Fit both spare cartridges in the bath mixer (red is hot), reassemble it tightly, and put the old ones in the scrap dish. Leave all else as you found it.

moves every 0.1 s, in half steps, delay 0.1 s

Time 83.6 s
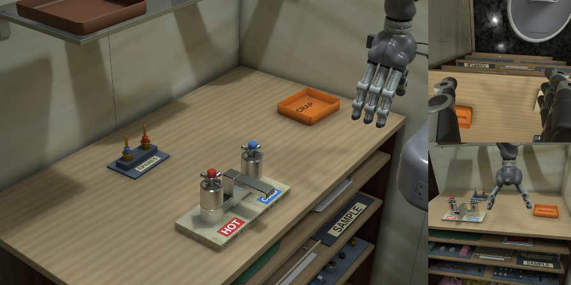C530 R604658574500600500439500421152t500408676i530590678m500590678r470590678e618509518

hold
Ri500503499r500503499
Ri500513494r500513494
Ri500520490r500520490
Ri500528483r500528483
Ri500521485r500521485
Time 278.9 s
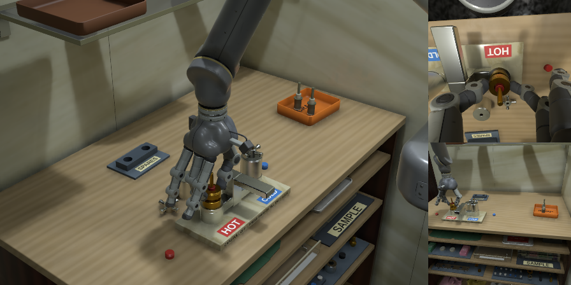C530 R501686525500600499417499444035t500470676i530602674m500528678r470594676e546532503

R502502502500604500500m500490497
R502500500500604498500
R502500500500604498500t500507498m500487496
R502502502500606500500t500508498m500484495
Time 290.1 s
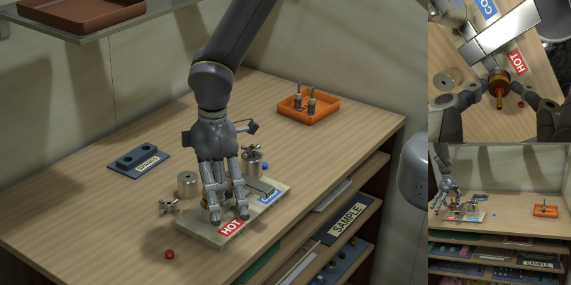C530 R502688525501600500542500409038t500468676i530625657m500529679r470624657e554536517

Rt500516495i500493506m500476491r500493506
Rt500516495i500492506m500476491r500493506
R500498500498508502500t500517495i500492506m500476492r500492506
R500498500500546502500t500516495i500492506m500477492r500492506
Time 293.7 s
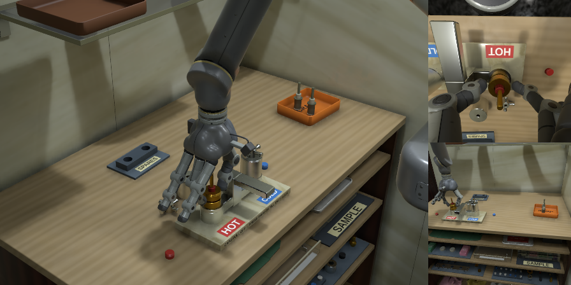C530 R501688525500600500443500418046t500464676i530624658m500533678r470619662e548533507

R500500500500394500500t500504500m500495500r500506495
R500500500500396500500
R502500500500404500500t500504500m500495500
R500500500500440500500m500495499
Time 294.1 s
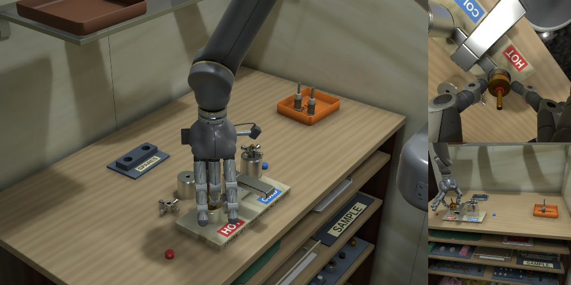C530 R502688525500600500520500402040t500467676i530624657m500530678r470622660e553535515

Rt500511497i500495504m500482494r500498501
R498500498500498500500t500519494i500493506m500471489r500494505
Rt500520493i500492506m500469488r500491507
Rt500519494i500492506m500471489r500493505
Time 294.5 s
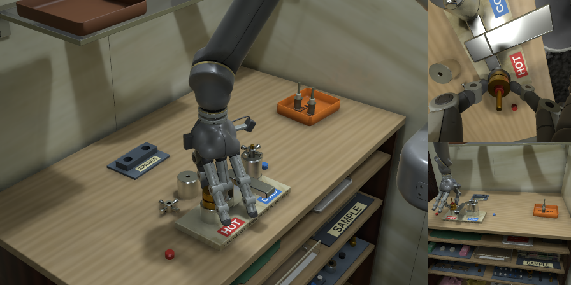C530 R502688525500600500545500411035t500469675i530619661m500527678r470617664e555536517

R498498500500508500500t500516495i500492506m500475491r500495504
R498498498500546500500t500515496i500492505m500477492r500498501
R498500500500586500500t500514496i500492505m500478492
R498500500500604500500i500492505m500479493r500501499
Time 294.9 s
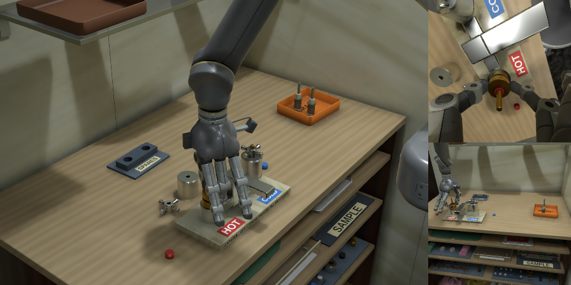C530 R502688525500600500532500405034t500469675i530611667m500527678r470607671e554536516

R498498500500606500500i500492505
R500500500500606500500t500513496i500492505
R500500502500604500500i500492504m500480493
R500500502500604500500
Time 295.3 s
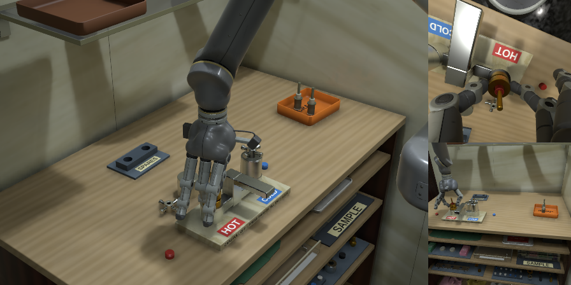C530 R502688524500600499454499411035t500469675i530601673m500527678r470603673e549534509

R500500502500606500500t500513497
R500500502502606500500i500498501e472496458
R502500502502606500500
R502500502500604500500
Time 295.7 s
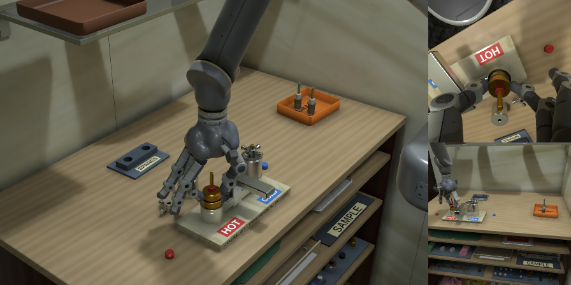C530 R501688524500600500404500472035t500470675i530596676m500528678r470603673e544533502

R502500502498604500500t500512497m500481494
R504500501500604500500t500511497m500482494
R504500501500606498500t500510497m500483495
R504500501500606498500t500509497e473508455
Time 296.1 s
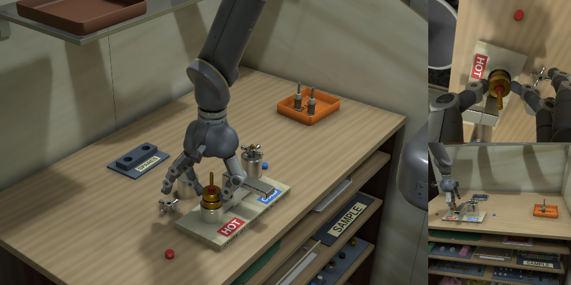C530 R501688525499600500413499549035t500470675i530595676m500528678r470603673e540533494

R504500501500604500500t500507498m500487496r500504498
R506500501500606500500t500502499m500496499r500501499
R506500499500590500500t500499500m500501500r500499500
R504500499500516500500t500498500m500502500r500499501
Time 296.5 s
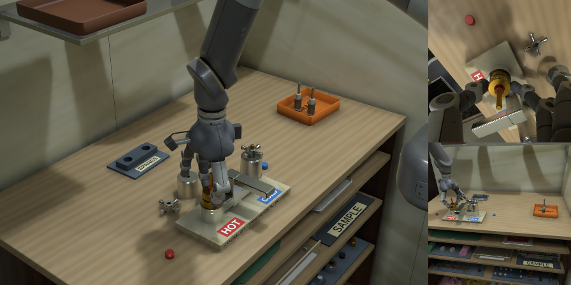C530 R501688525500600500476500597036t500469675i530595676m500528678r470605672e534535485

R502500500500436500500t500497500m500503500
R502500500500400500500t500497500m500503500
R500500500500394500500i500504498m500503500r500502499
R500500498500392500500i500514492r500510493
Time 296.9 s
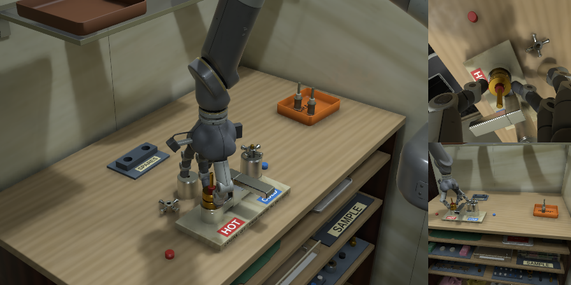C530 R502688525499600500452500588042t500466675i530595676m500531678r470604673e536534488

R500500500500394498500t500499500i500517491r500514490
R500500502500396498500i500516490r500509493
R500500500500396500500i500515489
R500500500500394500500i500511491r500507494
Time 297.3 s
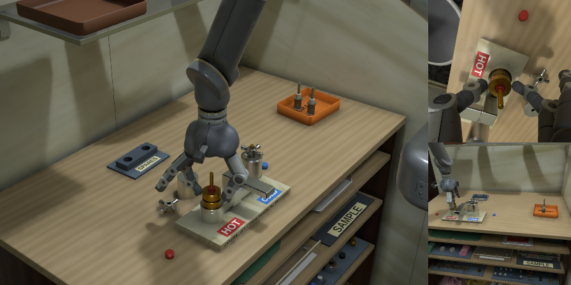C530 R502688525500600500403500525045t500465676i530612667m500534678r470615665e541533496

R502500500500394500500i500509493r500509492e520500529
R500500500500396500500i500505496
R500500500500398500500
R500500500500396500500
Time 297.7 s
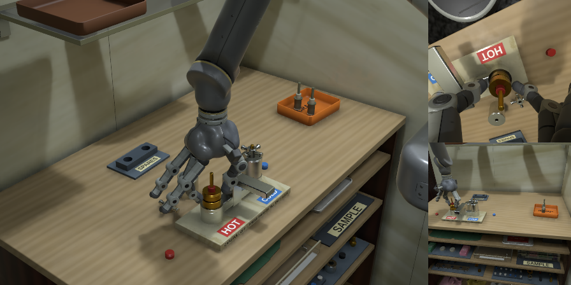C530 R502688525500600500415500447045t500465676i530624657m500534678r470623658e546533504

R500500500500396500500i500501499
R500500500500396500500i500502498
R500500500500396500500t500503500m500495500
R500500500500396500500t500504500
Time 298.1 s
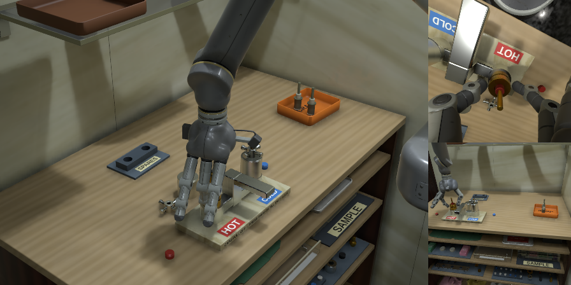C530 R501688525500600500490500401045t500465676i530623659m500534678r470624657e552535513

R500500500500404498500t500504500m500495500
R500500500500440500500t500504500m500495500
R500500500500480500500t500505499i500502498m500490497r500499501
Rt500519494i500499501m500470488r500496503
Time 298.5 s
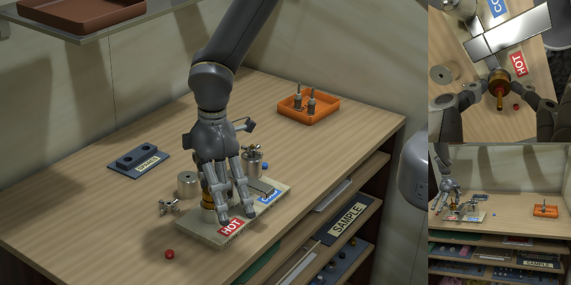C530 R501688525500600500544500410038t500468676i530622659m500529678r470624657e555536517

Rt500531487i500495504m500454476r500494505
R500500500500508500500t500534484i500492506m500451472r500492506
R500498500500542500500t500535485i500491507m500450473r500492506
R500498500500578500500t500533485i500492506m500451473r500492506
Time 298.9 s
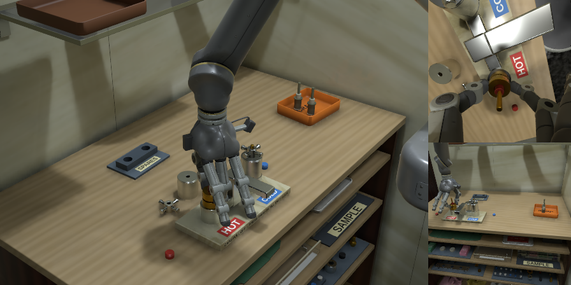C530 R502689525500600500543500410032t500470675i530617663m500526677r470619661e555536517

R500498500500594500500t500533486i500492505r500492505e477488469
R500498500500598500500i500494504m500451474r500492505
R500498500500598500500i500495503r500492505
R500498500500596500500t500532486i500494503r500493504
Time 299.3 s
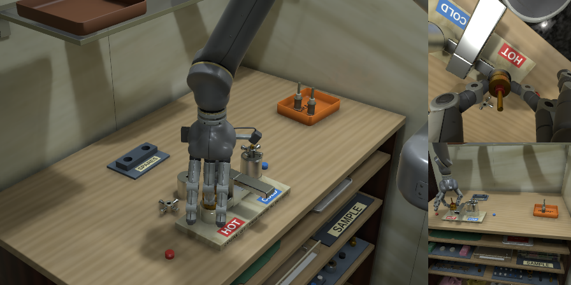C530 R501689525500600499470500405032t500471675i530607670m500526677r470608669e549534510

R500498500502596500500i500496502m500452474r500493504
R502498500502594500500i500496502r500494504
R502498500500576500500i500495502r500495503
R502498502500560500500r500494503
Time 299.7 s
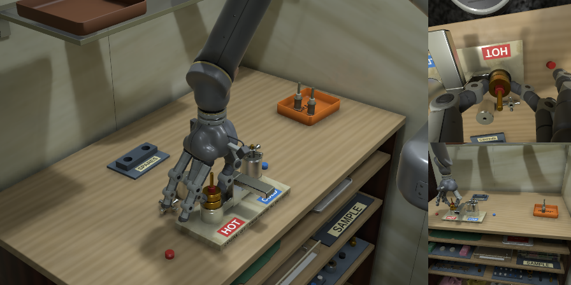C530 R501689525500600500415500448032t500471675i530602673m500527677r470600674e545533504

R502498502500552500500i500496502
R502498500500550500500i500496502
R502498502500550500500
R502498502500550500500
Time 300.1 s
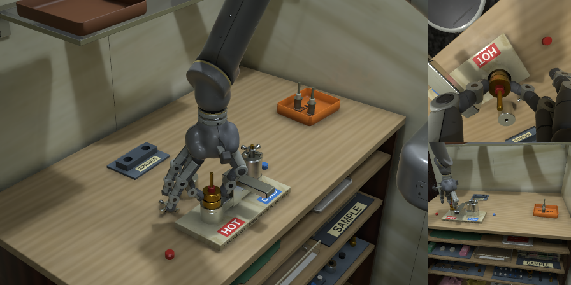C530 R501689525500600499402499481032t500471675i530597676m500527677r470595676e544533501

R502498500502550500500
R502498502500550498500
R502498502500550498500
R502498502500550500500
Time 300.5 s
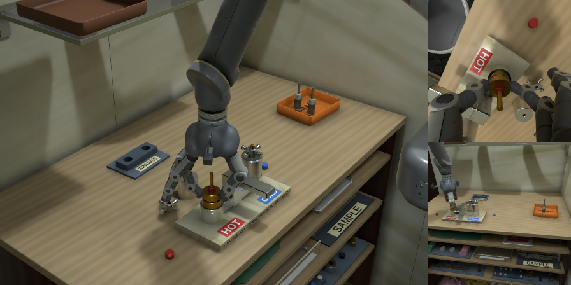C530 R501689525500600500403500524032t500471675i530595677m500527677r470595676e541533497

R502498500500550500500e486500474
R502498500500552500500
R502498502500552500500
R504498501500552500500
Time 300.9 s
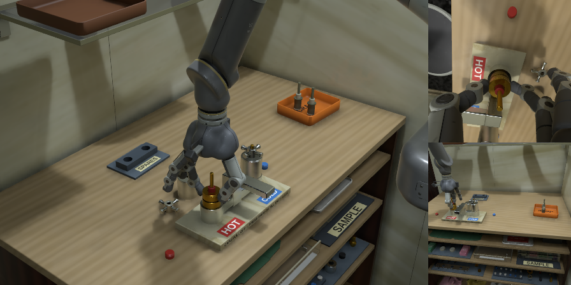C530 R501689525499600500416500555032t500471675i530595677m500527677r470595676e539534493

R504498499500552498500
R500500500500500500500
hold
hold
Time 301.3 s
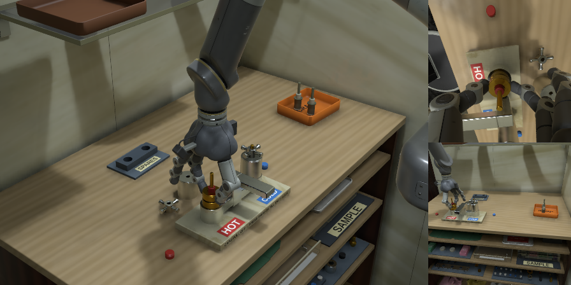C530 R501689525499600500430499572032t500471675i530595677m500527677r470595676e538534491

hold
hold
Rt500531487m500453475
R500498500t500515495m500476491
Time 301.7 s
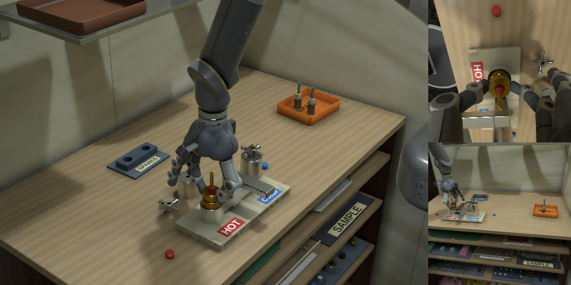C530 R501689525499600500428499570032t500471675i530595677m500527677r470595676e538534491

Rt500499500m500499500
Rt500498500m500501500
R500494500t500498500m500502500
R500480500t500497500m500503500
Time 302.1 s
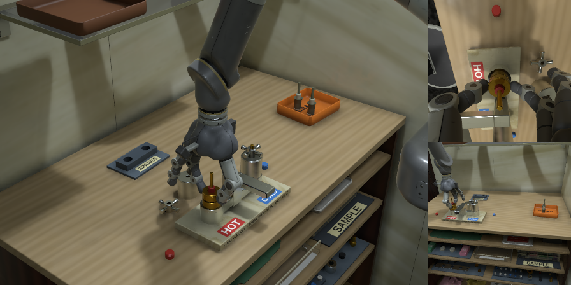C530 R501689525499600500428499570037t500468675i530595677m500529678r470595676e538534491

R500460500t500496500i500510495m500505500r500510495
R500430500500494500500t500494500i500517491r500517491
R499412506500486500500t500495501i500519489m500505500r500517490
R490426528500474498500t500494501i500516489m500506500r500516489
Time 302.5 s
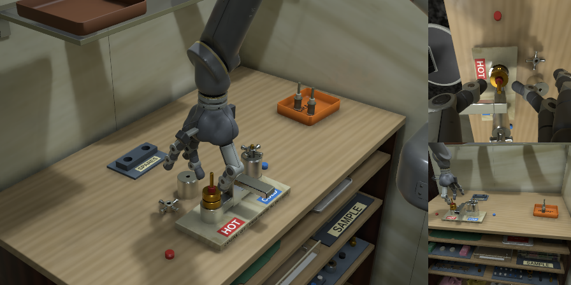C530 R501677525499600500426499567046t500464675i530607671m500534678r470607670e541527489

R479456551500462498500i500512490r500513490
R466500574500450498500i500510492r500510492
R461534582500440498500t500498500m500502500r500506495
R463558582500436498500i500504497r500504497
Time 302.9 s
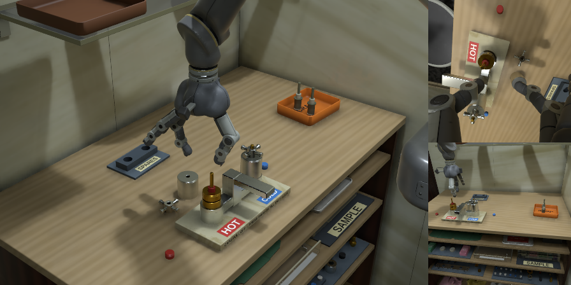C530 R495671537500600500408500540056t500459676i530623659m500539678r470622659e545525493

R464566576500438500500
R473566563500450502500
R479560548500460502500
R486546528502474502500
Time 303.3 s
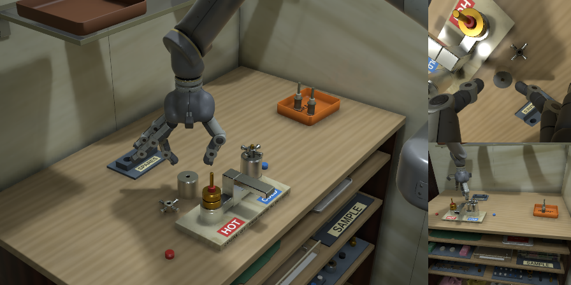C530 R488686553501600499400501495058t500459676i530625657m500539678r470625657e542547510

R494528513502486502500
R499512504
hold
hold
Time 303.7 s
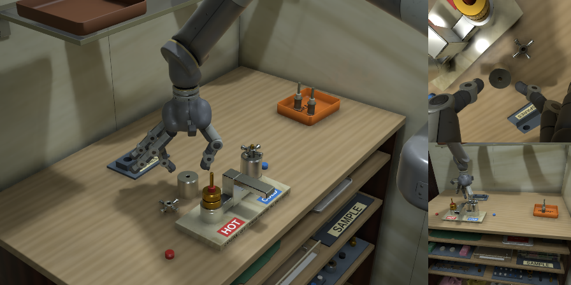C530 R487690555500600500401500488058t500458676i530625657m500539678r470625657e541551512

hold
R497516496
R497534496
R500544498
R500540500
